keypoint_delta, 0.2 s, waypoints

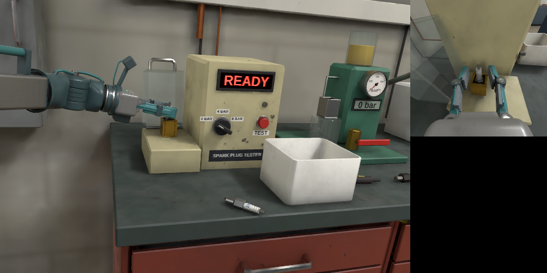R -81 192 843, 88 21 42, 43 0 -90, 41. Camera 320, 2 29 96, 100 -8 0

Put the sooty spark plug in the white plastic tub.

R502500501
